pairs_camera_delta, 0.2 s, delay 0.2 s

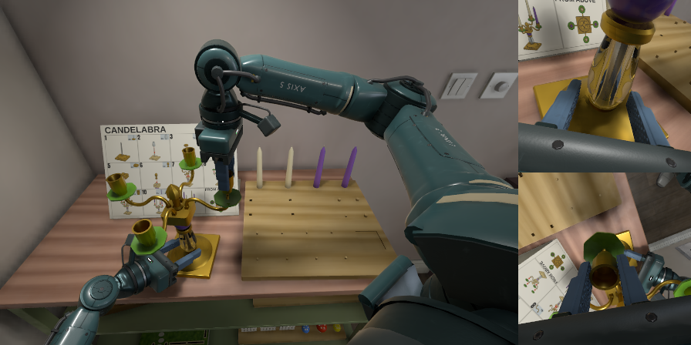R -65 12 456, -3 80 60, -15 59 -79, 29. L -187 198 604, 58 -19 79, 79 37 -48, 54. Base. Head -35 37. Camera 567, 0 -80 -61

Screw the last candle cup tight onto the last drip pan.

R: position x=+0 y=+6 z=+5 rotation rx=+0.0 ry=+0.1 rz=+0.2 grip=-29 | L: position x=-1 y=+5 z=+3 rotation rx=-0.8 ry=-0.1 rz=+0.3 grip=-1 | base forward=+0 left=+0 turn_left=+0.0
